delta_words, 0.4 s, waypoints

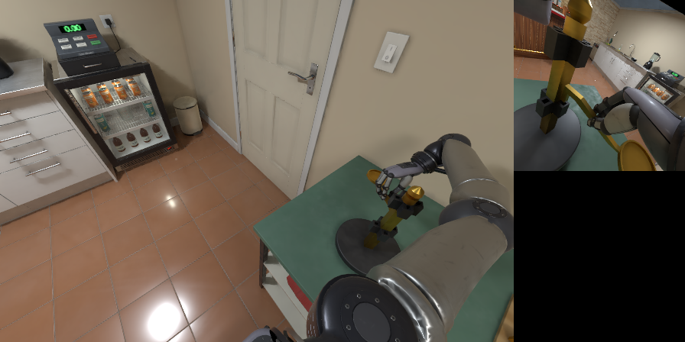R 374 476 357, -24 90 -37, -97 -18 18, 2, tips 12 32 105, 18 47 106, 3 46 105, -9 43 102. Base. Head -37 46. Camera 640, 0 72 69, 100 0 0

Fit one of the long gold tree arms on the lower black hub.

R right 1 down 3 cw 2 close 2t498529485i498479490m500497499r500492496 B500500500
